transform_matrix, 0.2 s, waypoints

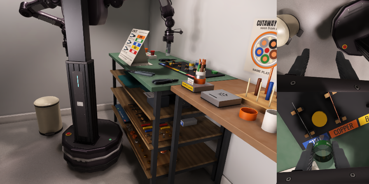R 164 -601 968, 0 -1 -100, -97 -23 0, 33. L 229 278 881, 0 -1 -100, -50 -87 0, 50. Base. Camera -1350 -654 1187, 92 17 -35, 19 -98 2
right matrix: 0.232 -0.973 0.004 0.164 -0.973 -0.232 -0.006 -0.601 0.007 -0.003 -1.000 0.968; gripper: 0.033
left matrix: 0.868 -0.497 0.001 0.229 -0.497 -0.868 -0.006 0.278 0.004 0.004 -1.000 0.881; gripper: 0.050
base: 0.000 0.000 0.000

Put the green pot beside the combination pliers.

right matrix: 0.241 -0.971 0.002 0.128 -0.971 -0.241 -0.005 -0.566 0.005 -0.001 -1.000 0.968; gripper: 0.030
left matrix: 0.868 -0.497 0.001 0.229 -0.497 -0.868 -0.006 0.278 0.003 0.005 -1.000 0.882
